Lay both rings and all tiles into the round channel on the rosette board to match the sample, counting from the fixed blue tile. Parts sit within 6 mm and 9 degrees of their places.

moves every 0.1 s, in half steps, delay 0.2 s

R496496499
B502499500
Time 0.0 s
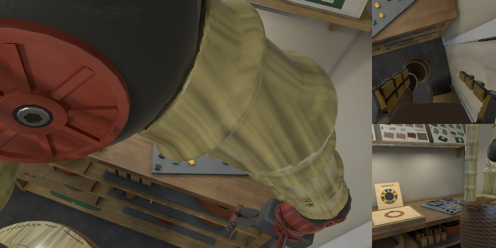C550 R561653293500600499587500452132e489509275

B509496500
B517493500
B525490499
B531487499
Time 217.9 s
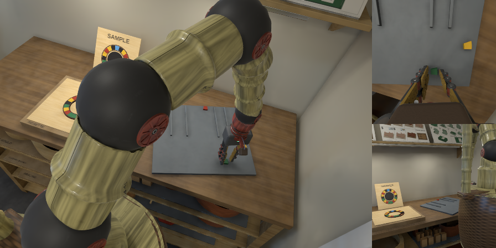C550 R565709388500600500599500513031e527550347

R499504497
hold
hold
hold
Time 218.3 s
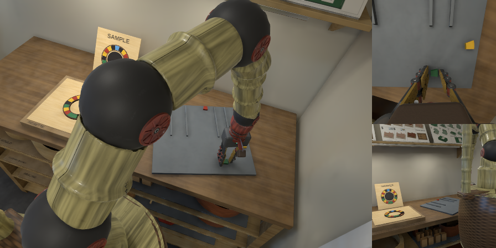C550 R565711388500600500599500512031e527552347

R498498499500500500486
hold
hold
hold
hold
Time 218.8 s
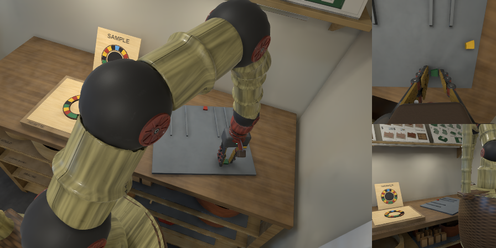C550 R565711388500600500599500512031e527552348

hold
hold
hold
R499496497500500500495
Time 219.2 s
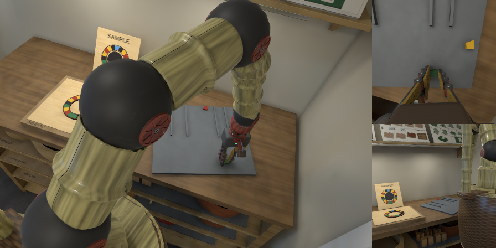C550 R565711388500600500599500512021e527552348

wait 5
R498486499
R494474500
R479460505500502500500
R459454512498506499500
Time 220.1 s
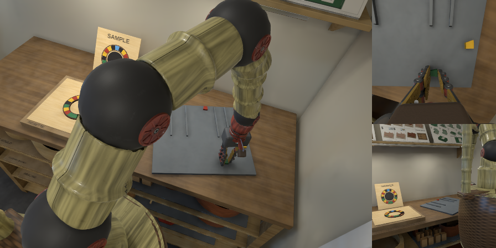C550 R565709388500600500599500512021e527550347

R427458523498512499500
R397468533498516499500
R376484538498520499500
R368492541498522499500
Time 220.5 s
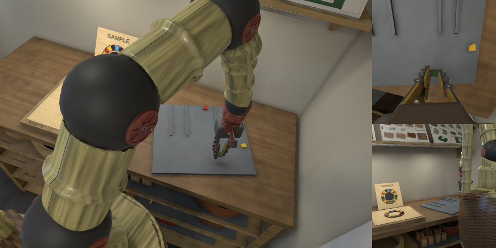C550 R551701392502600499600498504021e516542348

R366498540498522499500
R366498542500522500500
R366498540500522500500
R366496540500522500500
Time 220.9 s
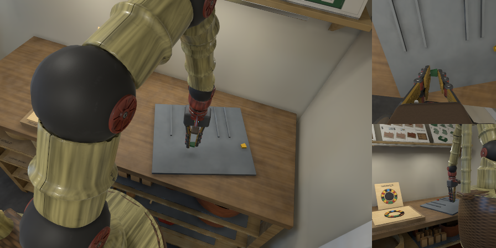C550 R523701401504600498599496488021e499540355

R366498540500520500500
R368498541500522500500
R368498541500522500500
R366496540500522500500
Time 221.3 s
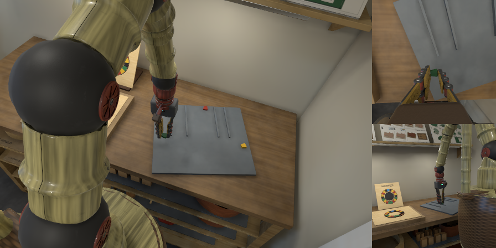C550 R495701410506600496596494473021e481540361

R366496540500522500500
R367496543500522500500
R368498541500522500500
R366498540500522500500
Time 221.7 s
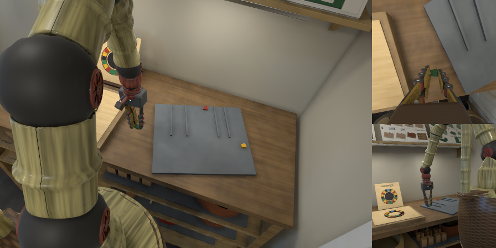C550 R466700419507600495590491457021e464542365

R368498541500520500500
R372500538500520500500
R386500535502520501500
R400502530502516501500
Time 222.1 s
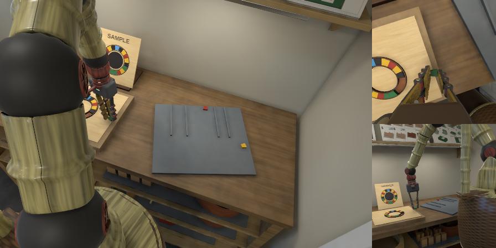C550 R439701428508599493582489444021e447548369

R425502522502512501500
R447502514500510500500
R471500508
R489500502
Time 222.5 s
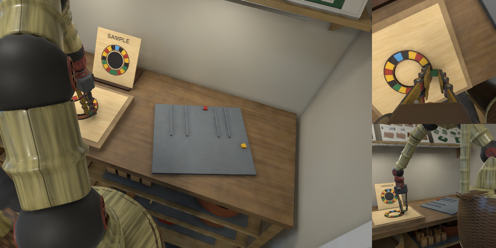C550 R423702432509599493577488437021e439553371

hold
R501496498502500501500
hold
hold
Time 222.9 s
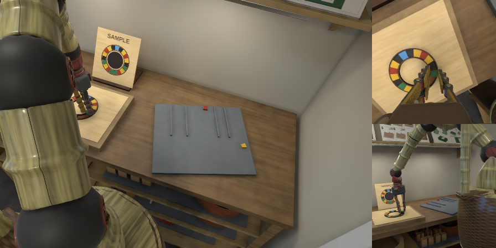C550 R420703433508599493576489436021e437555371

hold
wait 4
R502496494
hold
hold
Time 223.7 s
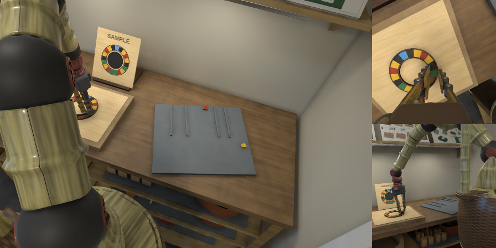C550 R420703433508599493576489436021e437554371

hold
R503500497
R503504497
R501506496
R499504497
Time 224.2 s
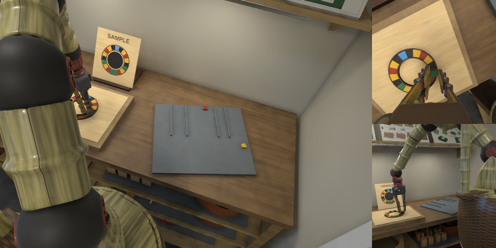C550 R420703433508599493576489436021e437555371

R498500499
R497498501
R498498499505498504500
R503500497507496509500
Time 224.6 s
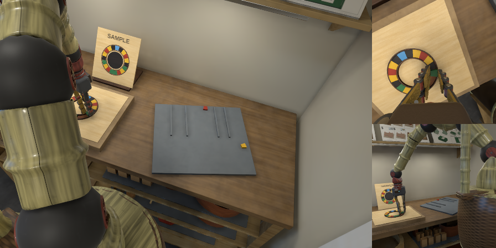C550 R420704434508599493576489436021e437556372

R505498498510496513500
R505498498509498510500
hold
R501496496501500503500
